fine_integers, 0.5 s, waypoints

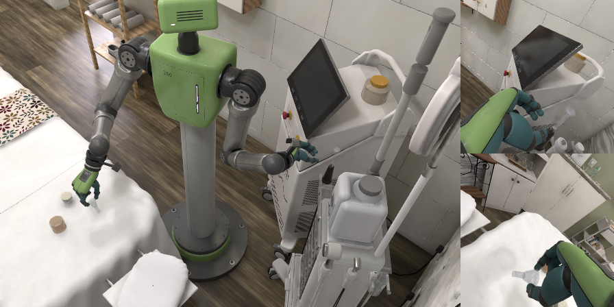R 472 -209 850, 1 1 -100, 98 -19 1, 15, tips 15 26 124, 15 67 125, 6 45 63, -10 42 56, -22 42 51. L 35 504 1014, -42 77 -48, 87 49 2, 22, tips 15 -28 125, 23 -65 125, 6 -65 126, -10 -40 66, -21 -39 59. Camera 1103 603 2124, -63 -26 -74, -41 91 4
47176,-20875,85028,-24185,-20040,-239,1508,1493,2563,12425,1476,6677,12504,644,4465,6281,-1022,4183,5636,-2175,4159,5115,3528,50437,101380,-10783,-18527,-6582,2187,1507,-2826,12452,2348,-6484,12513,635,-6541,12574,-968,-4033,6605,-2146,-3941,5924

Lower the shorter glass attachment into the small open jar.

51311,-25221,86225,-23822,-23536,3659,4,1615,3641,12177,1619,5607,12224,645,4468,6272,-1010,4336,5561,-2136,4162,5110,3537,50431,101381,-10784,-18527,-6584,2223,1515,-2809,12455,2331,-6525,12525,634,-6478,12579,-969,-4037,6621,-2122,-3934,5861
